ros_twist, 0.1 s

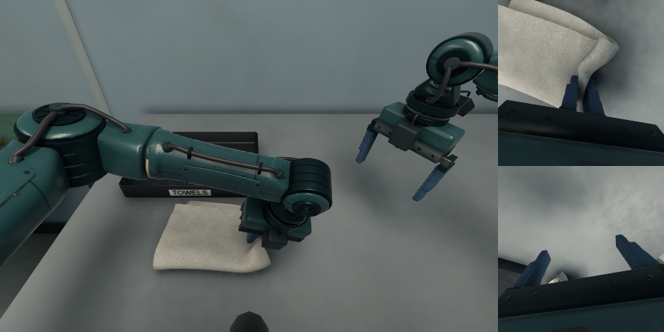R 460 -265 944, 0 9 -100, -82 -57 -5, 110. L 394 -15 833, 25 29 -92, 0 -95 -30, 12. Base. Head 0 40. Camera 114 0 1254, 77 0 -64, 0 -100 0

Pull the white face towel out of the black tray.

right_twist: {linear: {x: 0.000, y: 0.000, z: 0.000}, angular: {x: 0.00, y: 0.00, z: 0.00}}
right_gripper: {position: 0.110}
left_twist: {linear: {x: 0.000, y: -0.022, z: 0.000}, angular: {x: 0.06, y: 0.00, z: 0.00}}
left_gripper: {position: 0.052}
cmd_vel: {linear: {x: 0.000, y: 0.000}, angular: {z: 0.00}}
head: {pan: 0.00, tilt: 0.00}
